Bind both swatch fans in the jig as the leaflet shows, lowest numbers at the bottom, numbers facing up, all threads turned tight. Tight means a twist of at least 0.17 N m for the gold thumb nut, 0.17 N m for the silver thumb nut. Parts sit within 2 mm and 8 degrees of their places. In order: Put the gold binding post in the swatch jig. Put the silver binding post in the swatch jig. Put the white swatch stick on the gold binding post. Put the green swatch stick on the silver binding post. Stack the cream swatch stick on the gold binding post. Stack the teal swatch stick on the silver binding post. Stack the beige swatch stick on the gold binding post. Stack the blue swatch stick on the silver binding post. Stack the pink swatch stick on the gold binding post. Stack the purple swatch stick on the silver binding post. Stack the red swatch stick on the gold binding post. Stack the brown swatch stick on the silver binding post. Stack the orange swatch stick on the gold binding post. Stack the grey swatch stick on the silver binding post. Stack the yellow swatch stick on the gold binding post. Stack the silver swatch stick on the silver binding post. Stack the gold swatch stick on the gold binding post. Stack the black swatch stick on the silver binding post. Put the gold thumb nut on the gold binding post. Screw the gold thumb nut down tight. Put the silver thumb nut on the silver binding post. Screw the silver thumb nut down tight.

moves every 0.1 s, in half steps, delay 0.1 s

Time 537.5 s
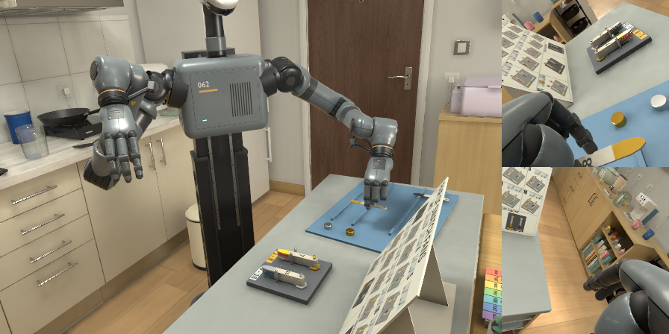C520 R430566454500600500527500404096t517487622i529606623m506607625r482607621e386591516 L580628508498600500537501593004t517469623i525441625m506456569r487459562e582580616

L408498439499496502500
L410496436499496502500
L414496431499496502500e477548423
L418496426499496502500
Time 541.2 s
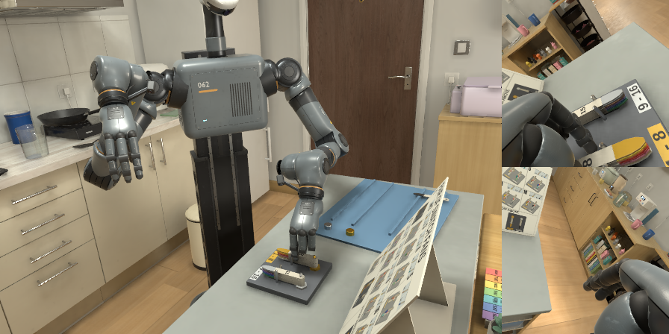C520 R430566454500600500527500404096t517487622i529606623m506607625r482607621e386591516 L521636461498600500531501595006t516471624i525440625m506456569r487459562e563601566

Lt500504500i500494500m500500502r500500502
Lm500500504r500501503
Li500496500r500501504
Lm500500503
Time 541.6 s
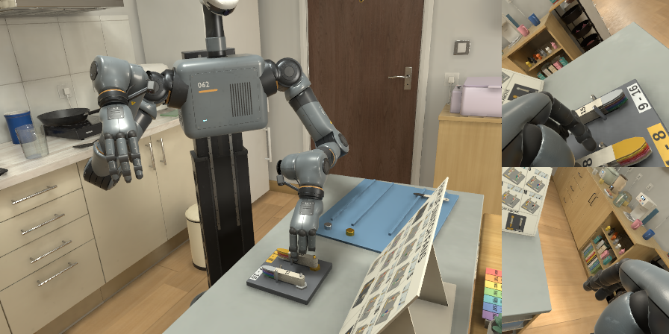C520 R430566454500600500527500404096t517487622i529606623m506607625r482607621e386591516 L521636461498600500531501595011t516474624i525436625m506456570r487459563e563601566

hold
Lr500500501
Lm500500501
hold
L508486506
L519460518500502500500
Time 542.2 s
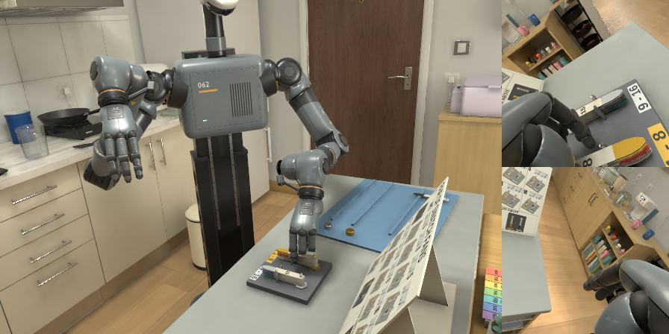C520 R430566454500600500527500404096t517487622i529606623m506607625r482607621e386591516 L521636461498600500531501595014t516475624i525433625m506456575r487460567e563601566

L540454537
L563474558500502500500
L578492573501504498500
L579498574501504498500
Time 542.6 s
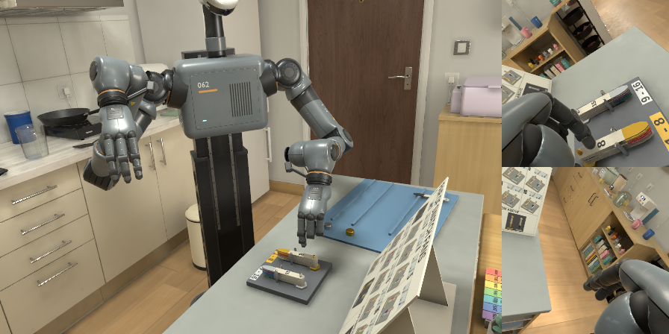C520 R429566454500600500527500404096t517487622i529606623m506607625r482607621e386591516 L529629469498600499532501595014t516475624i525433625m506456575r487460567e570599574

L582500574500504500500
L580502572500504500500
L580502569501504498500
L583500566503504500500e521462576
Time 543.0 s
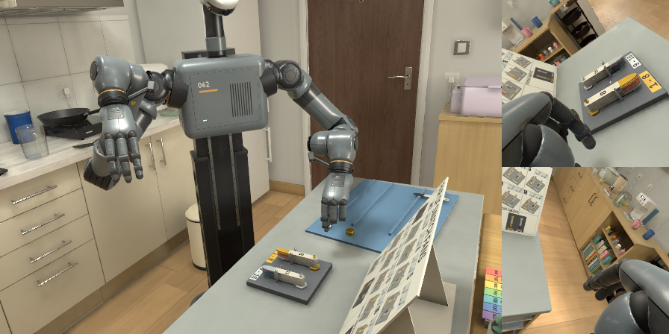C520 R430566454500600500527500404096t517487622i529606623m506607625r482607621e387591516 L547628485498600499535502594014t516475624i525433625m506456575r487460567e578593593

L588500563503504500500
L590500560
L591500555500504500500
L594500555500504500500
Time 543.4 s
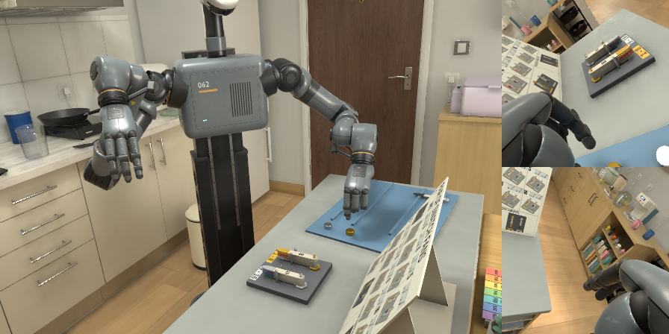C520 R430566454500600500527500404096t517487622i529606623m506607625r482607621e386591516 L565628498499600500537501593014t516475624i525433625m506456575r487460567e582584609

L594500552501504498500
L595500554
L594502552501502498500
L594502552501504498500
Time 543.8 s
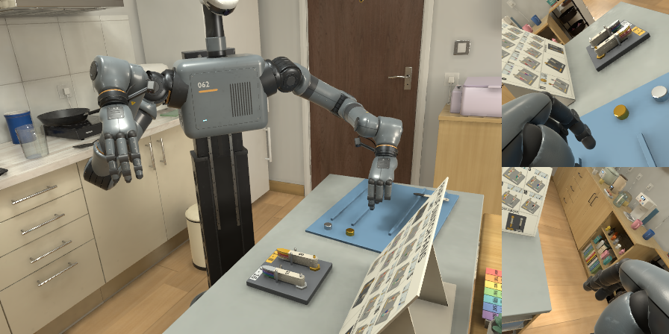C520 R430566454500600500527500404096t517487622i529606623m506607625r482607621e386591516 L586628510499600499540501592014t516475624i525433625m506456575r487460567e584576619

L595500554
L594500555503504500500
L593500554
L594500552500504500500
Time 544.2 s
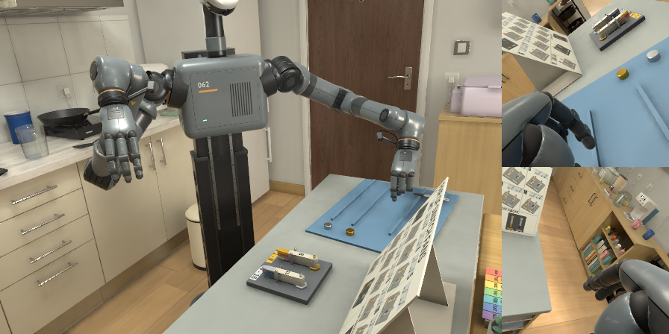C520 R430566454500600500527500404096t517487622i529606623m506607625r482607621e386591516 L606628522499600499542501591014t516475624i525433625m506456575r487460567e583572623

L596500554
L594500552501504498500
L592504551
L588512547501504498500
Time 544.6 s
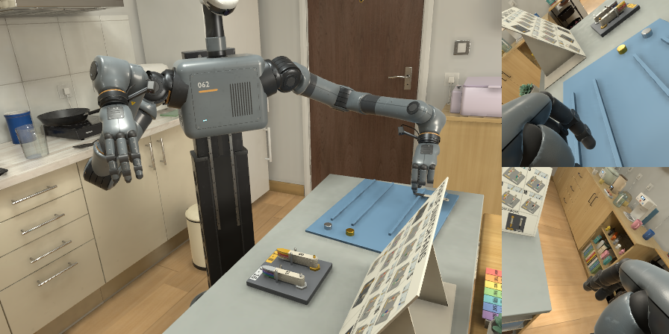C520 R430566454500600500527500404096t517487622i529606623m506607625r482607621e386591516 L627628533499600499545501589014t516475624i525433625m506456575r487460567e585571621

L570526538
L544540525
L523538513
L508520506
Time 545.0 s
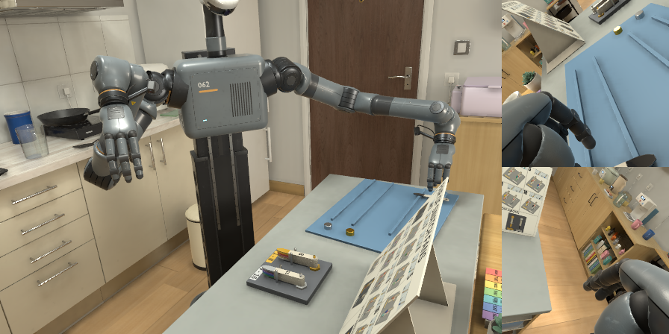C520 R430566454500600500527500404096t517487622i529606623m506607625r482607621e386591516 L641632541500600499546501589014t516475624i525433625m506456575r487460567e588572615

L500504500501500498500
L499500502
hold
hold
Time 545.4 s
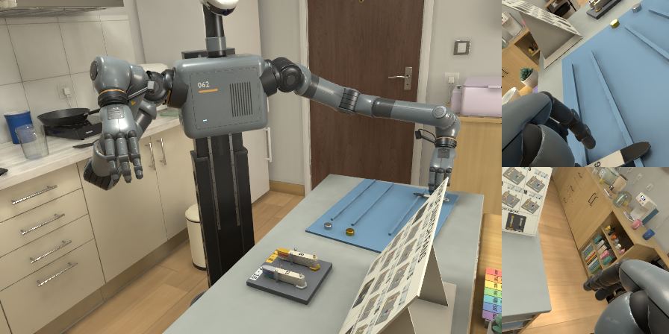C520 R429566454500600500527500404096t517487622i529606623m506607625r482607621e386591516 L643636542500600500547500588014t516475624i525433625m506456575r487460567e588573614

L500516500500502500500
L500528500
L500530500
L501522498
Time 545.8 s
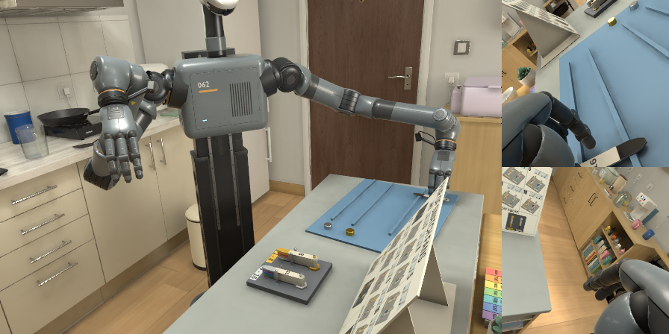C520 R430566454500600500527500404096t517487622i529606623m506607625r482607621e386591516 L643639542500600500547500588014t516475624i525433625m506456575r487460567e588574612

L500512500
hold
hold
L500500500t500495500i499505500
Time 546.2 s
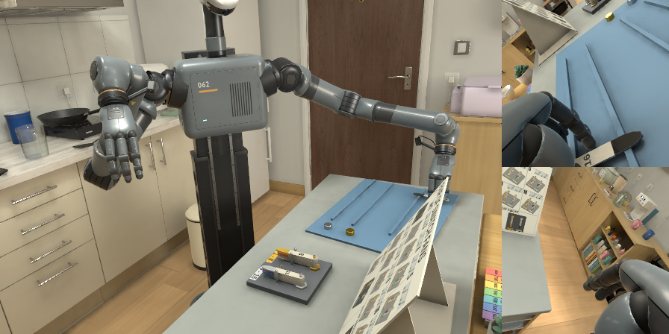C520 R430566454500600500527500404096t517487622i529606623m506607625r482607621e386591516 L643642542500600500547500588014t516475624i525433625m506456575r487460567e587575611

hold
Lt500495500i499506500
Lt500495500i499506500
L500500503t500496500i499506500
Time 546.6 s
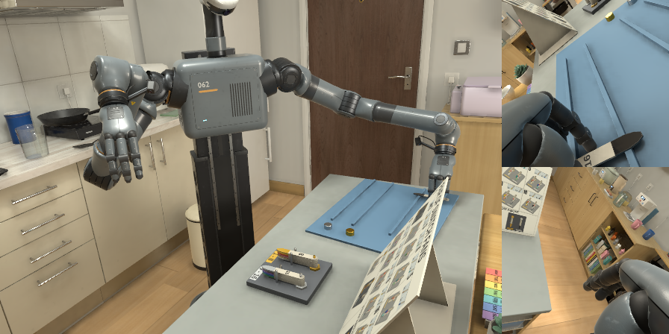C520 R430566454500600500527500404096t517487622i529606623m506607625r482607621e386591516 L643642542500600500547500588007t516471624i525437625m506456575r487460567e587575611

Lt500496500i499507499
Lt501498499i500505498
Lt501496499m500500497r500500498
Lr500500497
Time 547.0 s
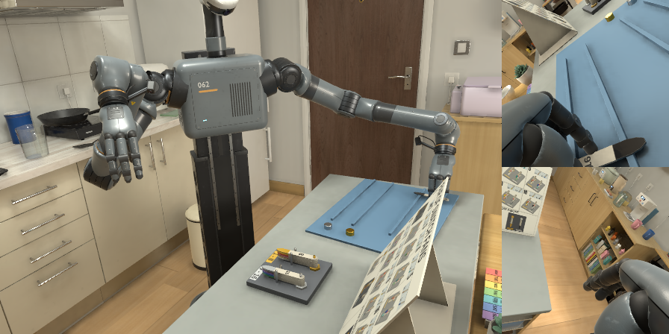C520 R430566454500600500527500404096t517487622i529606623m506607625r482607621e386591516 L643642543500600500547500588004t516469624i525441625m506456575r487460567e587575611

Lm500500497
Lm500500497r500500497
L500500497
hold
hold
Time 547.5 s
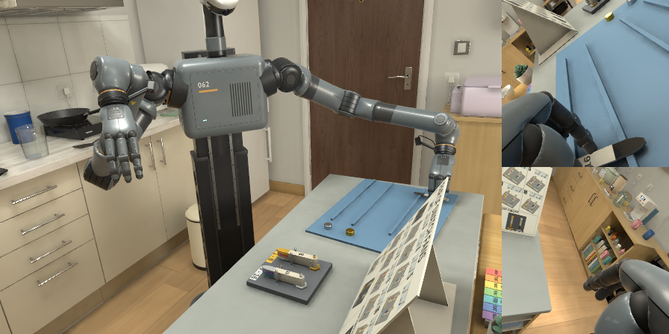C520 R430566454500600500527500404096t517487622i529606623m506607625r482607621e386591516 L643642543500600500547500588004t516469624i525441625m506456570r487460562e587575611

L495486496
L486464492
L465448482
L441444468500498500500
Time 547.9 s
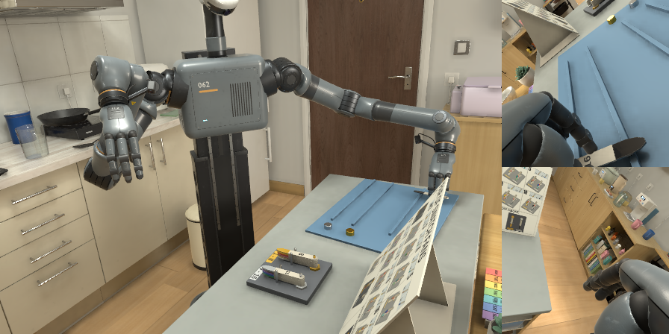C520 R430566454500600500527500404096t517487622i529606623m506607625r482607621e386591516 L642639541500600500547500588004t516469624i525441625m506456570r487460562e587574613

L420452456499496502500e490486538
L409468450500496503500
L406484448500496503500
L406494445499496502500
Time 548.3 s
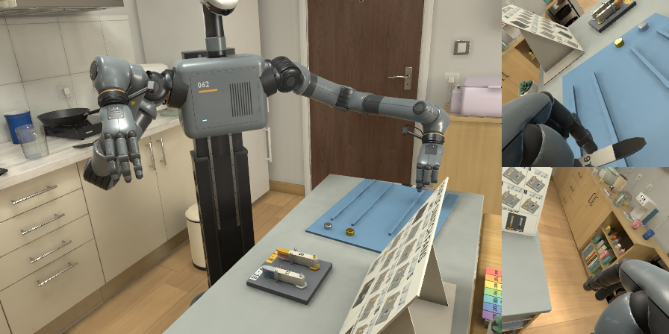C520 R429566454500600500527500404096t517487622i529606623m506607625r482607621e386591516 L626629533500600500545500589003t516469624i525441625m506456570r487460562e585571621

L407500446499496502500
L406500448499496502500
L404500446499496502500
R500500500 L406500448499496502500
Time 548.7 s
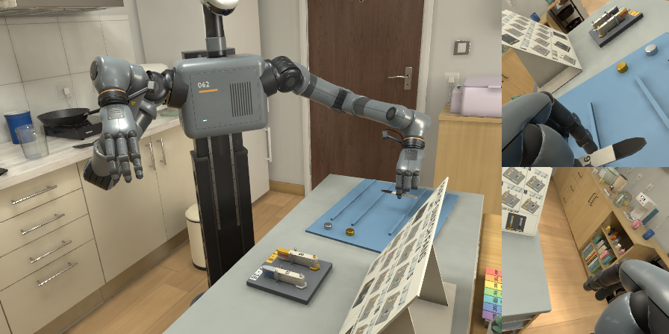C520 R430566454500600500527500404096t517487622i529606623m506607625r482607621e386591516 L608629523499600500543500590003t516469624i525441625m506456570r487460562e583573622

L406500448
L404500446499498502500
L405500446499496502500
L405498446499496502500
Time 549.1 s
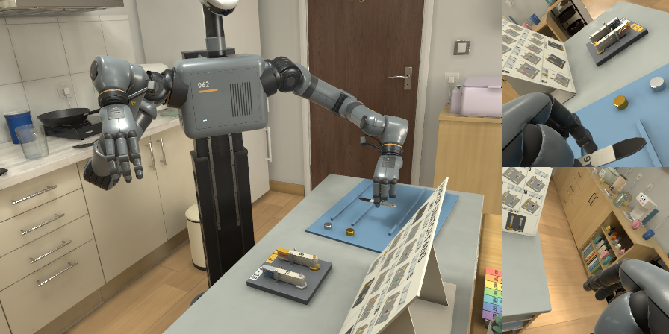C520 R430566454500600500527500404096t517487622i529606623m506607625r482607621e386591516 L588629511499600500541500591003t516469624i525441625m506456570r487460562e584576618

L406498445497496500500
L407500443497496500500
L408500439499496502500
L413498433499496502500
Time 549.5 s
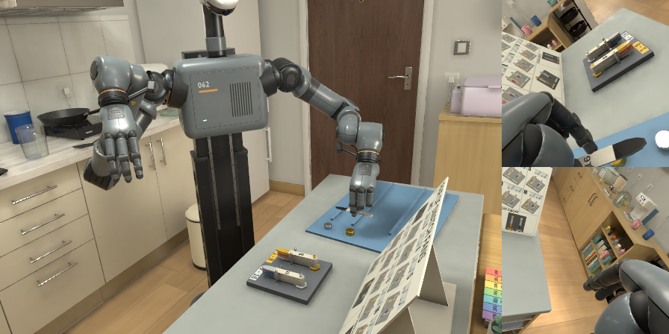C520 R430566454500600500527500404096t517487622i529606623m506607625r482607621e386591516 L565629498498600499537501593003t516469624i525441625m506456570r487460562e583583608

L420496428499496502500
L423496423
L426496420499496502500
L429496420
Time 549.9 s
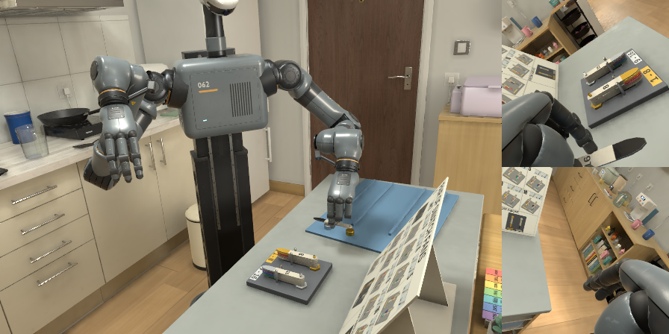C520 R430566454500600500527500404096t517487622i529606623m506607625r482607621e386591516 L547628482497600499535502594003t516469624i525441625m506456570r487460562e580592590

L429496420499496502500
L430496418
L430496418497496500500
L430496418497496500500
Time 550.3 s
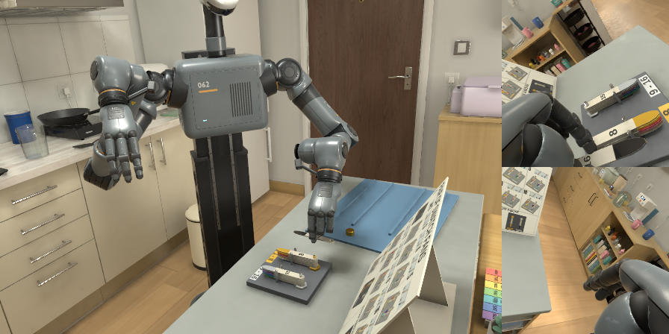C520 R430566454500600500527500404096t517487622i529606623m506607625r482607621e386591516 L533627467496600499532502595003t516469624i525441625m506456570r487460562e572596570

L434500426499496502500
L439508438
L453518457
L469526475498498499500
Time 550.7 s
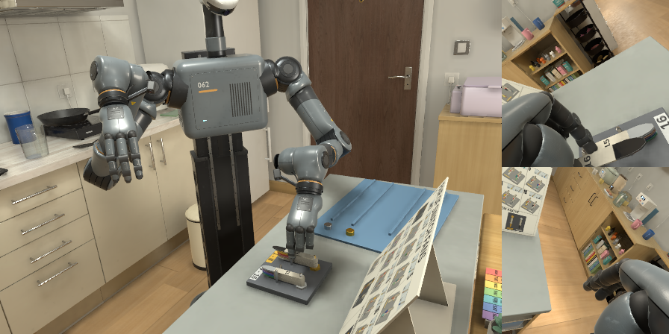C520 R429566454500600500527500404096t517487622i529606623m506607625r482607621e386591516 L517628448496600499530502595003t516468624i525441625m506456570r487460562e561596553

L482526491
hold
L499504502499500502500
L502500501
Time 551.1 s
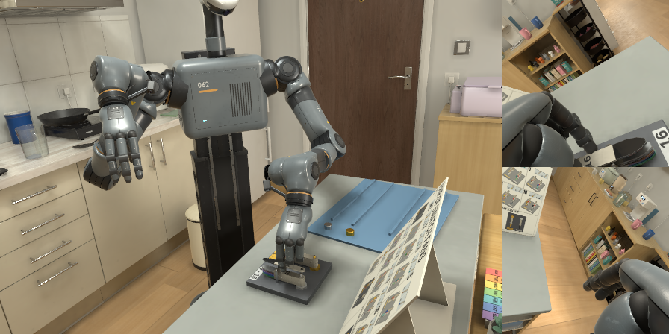C520 R430566454500600500527500404096t517487622i529606623m506607625r482607621e386591516 L512632445497600499529502596003t516468624i525441625m506456570r487460562e557597550

hold
L498502499
L494506495501502498500
L494508495503504500500
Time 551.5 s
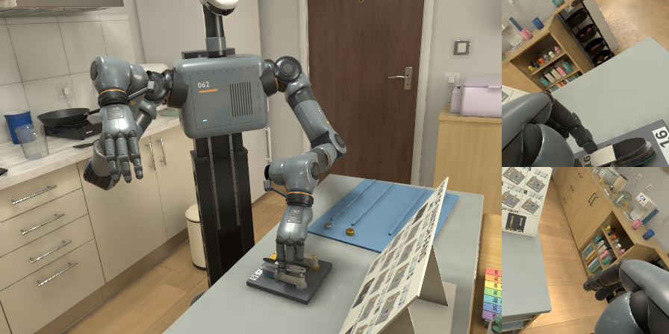C520 R430566454500600500527500404096t517487622i529606623m506607625r482607621e386591516 L512632445496600498529503596003t516468624i525441625m506456570r487460562e557597550

L497508497
L500506500
L502506501
L502506501
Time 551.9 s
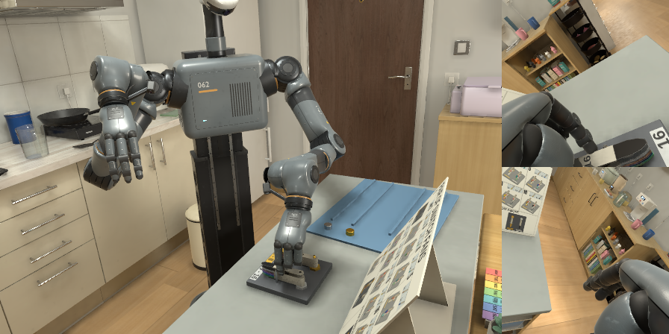C520 R430566454500600500527500404096t517487622i529606623m506607625r482607621e386591516 L511634444496600500531501595003t516468624i525441625m506456570r487460562e556597549

hold
hold
hold
L500504500
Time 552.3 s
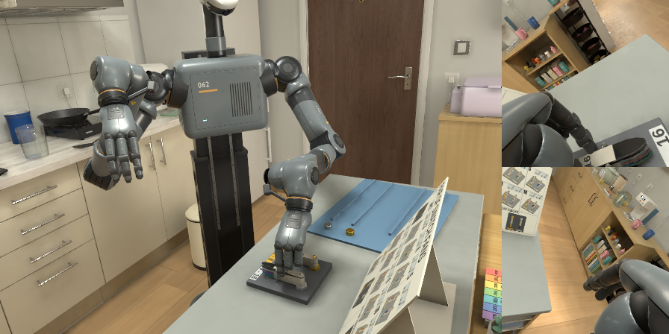C520 R430566454500600500527500404096t517487622i529606623m506607625r482607621e386591516 L511635444496600500531501595003t516468624i525441625m506456570r487460562e556597549

L500506500
L500506500
hold
hold
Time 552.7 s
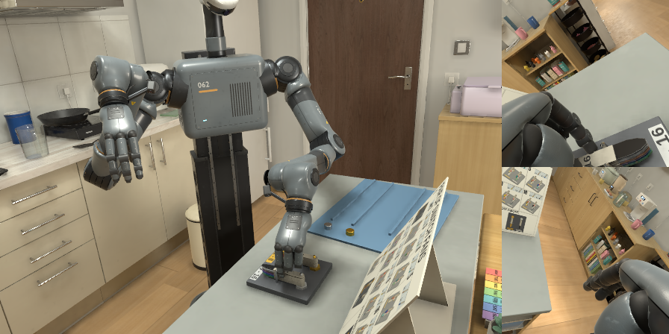C520 R430566454500600500527500404096t517487622i529606623m506607625r482607621e386591516 L511636444496600500531501595003t516468624i525441625m506456570r487460562e556597549

hold
Lt501498499i500502499
Lt501500500i500501500
Lt500501500i500499500
Lt500502500i500498500
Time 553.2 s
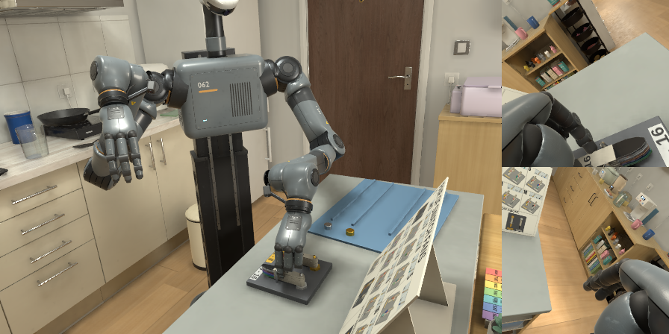C520 R430566454500600500527500404096t517487622i529606623m506607625r482607621e386591516 L511636444496600500531501595004t516469624i525440625m506456570r487460562e556597549

Lt500502500i500497500
Lt500503500i500497500
Lt500505500i500494500m500500502r500500502
Lm500500503r500500503
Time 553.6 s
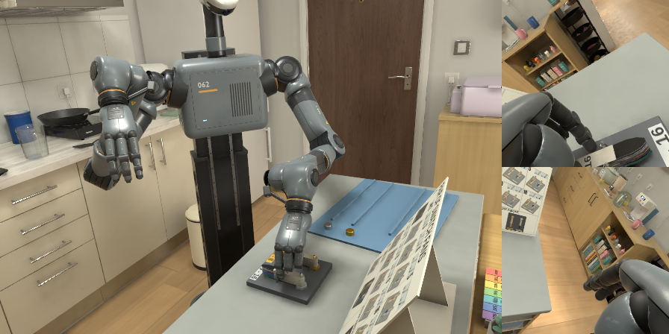C520 R430566454500600500527500404096t517487622i529606623m506607625r482607621e386591516 L511636444496600500531501595009t516472624i525437625m506456570r487460562e556597549

Lm500500504r500500504
Lt501500500m500500503
hold
Lm500500501
L500490500
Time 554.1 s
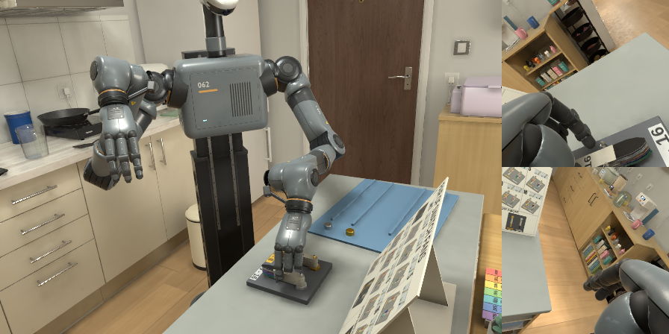C520 R430566454500600500527500404096t517487622i529606623m506607625r482607621e386591516 L511636444496600500531501595014t517475624i525433625m506456574r487460566e556597549

L500476500
L502468501
L502468501
L500478500
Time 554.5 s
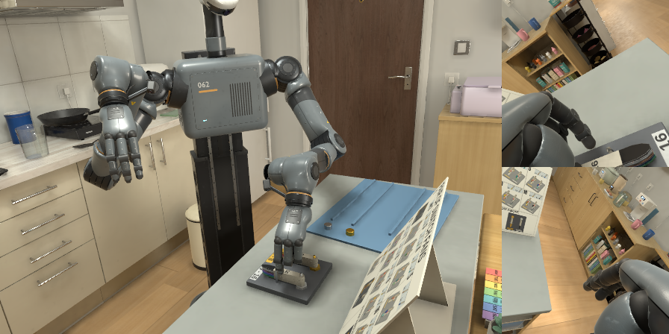C520 R430566454500600500527500404096t517487622i529606623m506607625r482607621e386591516 L511631444496600500531502595013t517475624i525433625m506456575r487460566e557596549

L498490499
hold
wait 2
Lt500501500i500498500m500500501
Lt500509501i501488502m500499511
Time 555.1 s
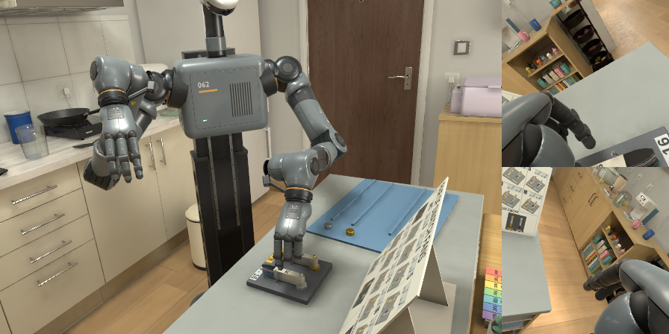C520 R430566454500600500527500404096t517487622i529606623m506607625r482607621e386591516 L511629444496600500531501595013t517475624i525433625m506456575r487460566e557596548

Lt500523501i502478502m500485534
Lt500532499i503468499m500463546
Lt500529497i503473496m500443536
Lt500518497m500456516
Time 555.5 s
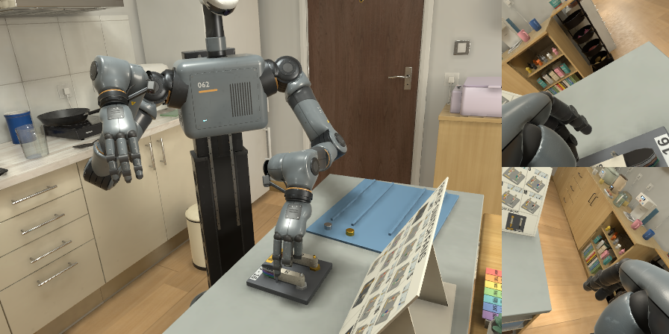C520 R430566454500600500527500404096t517487622i529606623m506607625r482607621e386591516 L511629444496600500531501595064t517500625i528405626m506434617r487460566e557596548

Lm500474502
Lt500503499m500488499
Li500499500
Lm500496500
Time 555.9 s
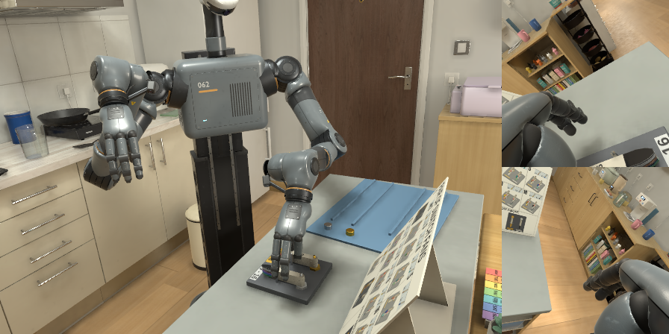C520 R430566454500600500527500404096t517487622i529606623m506607625r482607621e386591516 L511629444496600500531501595096t517512622i529394623m506397624r487460566e557596548

hold
L507494508t500490502i499509502m500505501
L525482530t500484502i499515502m500511500
L546476552500498497500t500483501i499515501m500512500
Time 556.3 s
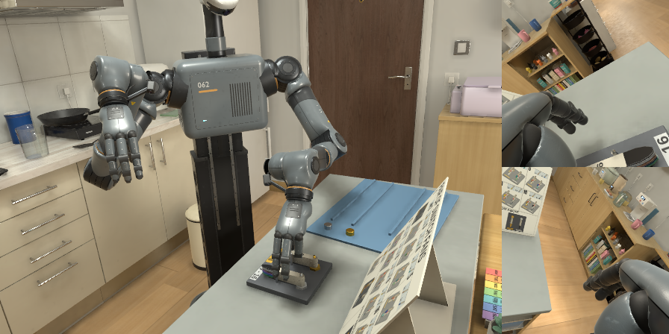C520 R429566454500600500527500404096t517487622i529606623m506607625r482607621e386591516 L512628445496600500531502595094t517508623i529399624m506396625r487460566e557596548

L560480569t500487500i499511500m500511500
L568490578501498498500t500489500i499510500m500512500
L570496579t500487500i499511500m500512500
L568500578501498498500t500485500i499511500m500512500
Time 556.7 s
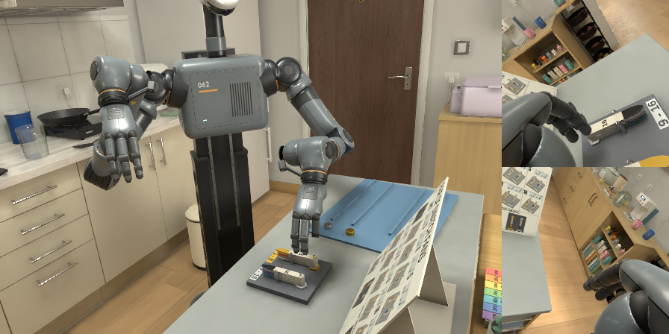C520 R430566454500600500527500404096t517487622i529606623m506607625r482607621e387591516 L525624460498600499529502596060t517490624i527415625m506412625r487460566e567597562

L567500577501496498500i499511500m500512500
L567500579t500498500i500505500m500512500
L569500581501498498500t500499500i499506500m500505500
L568502578t500498500m500505500
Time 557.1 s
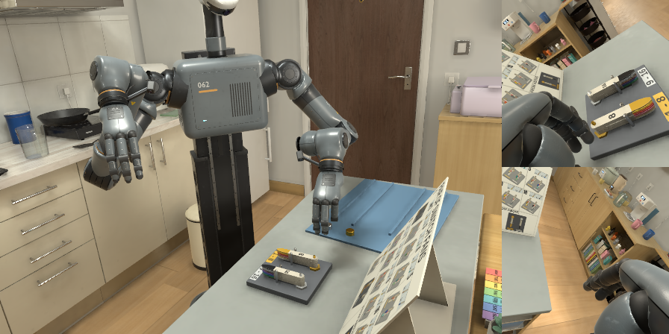C520 R430566454500600500527500404096t517487622i529606623m506607625r482607621e387591516 L540624477498600499527501596036t517479624i526426625m506426625r487460566e575596581

L567506577503498500500t500498499i500503499m500501499
L567514577t500501500i500501500m500501500
L562528570503498497500t499500500i500501500m500501500
L551540558t500497500i500502500m500502500r500500499
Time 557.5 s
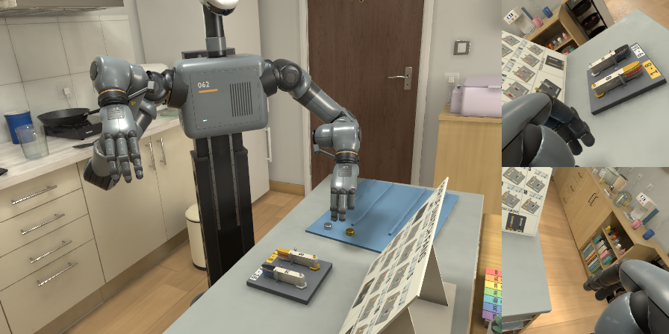C520 R430566454500600500527500404096t517487622i529606623m506607625r482607621e387591516 L552626492499600499526501596032t517478623i526429624m506428624r487460566e580590602

L534548540501498498500t500500501i500501500m500501500r500501500
L521544522t500499500i500499500r500500501
L510526510i500499500r500500501
hold
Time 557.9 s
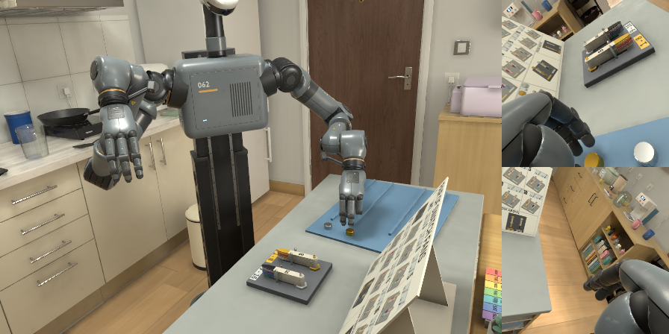C520 R430566454500600500527500404096t517487622i529606623m506607625r482607621e387591516 L561635502500600500525500597031t517477624i526430625m506430624r487460567e579587613

hold
hold
B500500499
R497500500 L502500501 B500500497
R494500501500502500500 L503500503500498500500 B500500495
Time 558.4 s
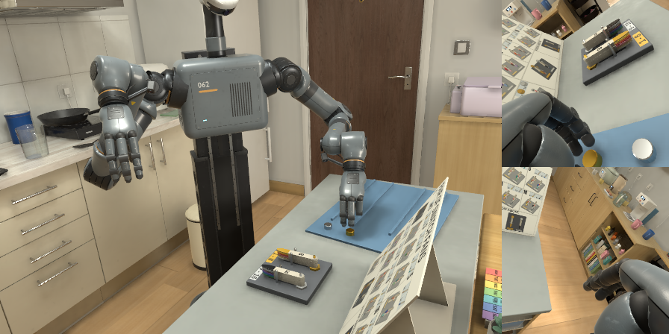C520 R429566454500600500527500404096t517487622i529606623m506607625r482607621e386591516 L561636502500600500525500597030t517477623i526430625m506430624r487460567e578587613

R492500504 L505500504 B500500492
R489500504500502500500 L505500507500498500500 B500500489
R489500504500502500500 L507500508500498500500 B500500487
R490500503500502500500 L510500510500496500500 B500500486
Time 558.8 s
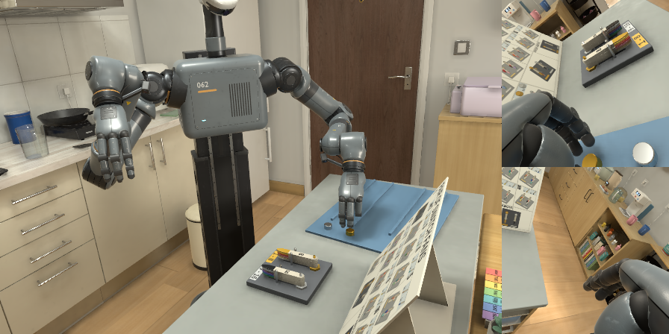C520 R424566456500600500523500403096t517487622i529606623m506607625r482607621e384591519 L560636501500600500526500596030t517477623i526430625m506430624r487460567e579586612

R492500504 L514500515500496500500 B500500485
R493500502500502500500 L517500517500494500500e492498521 B500500483
R493500503 L519500518500494500500e491498523 B500500481
R493498503500502500500 L520500521500494500500 B500500479
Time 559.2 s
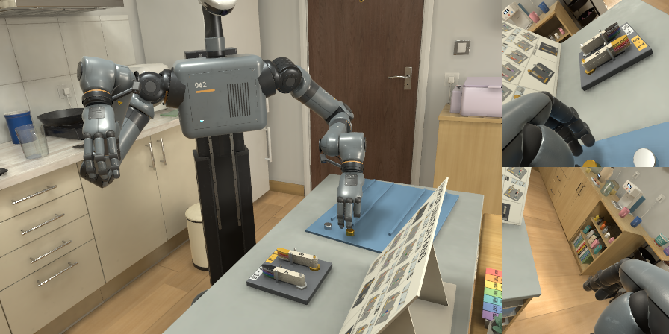C520 R417566458500600500518500402096t517487622i529606623m506607625r482607621e381592524 L559636500500600500527500596030t517477623i526430625m506430624r487460567e579585611

R493498503 L521500522500494500500 B500500479
R493500503 L524500525500492500500 B500500478
R496500502 L526500526500492500500 B500500477
R498500503 L527500528500492500500 B500500476
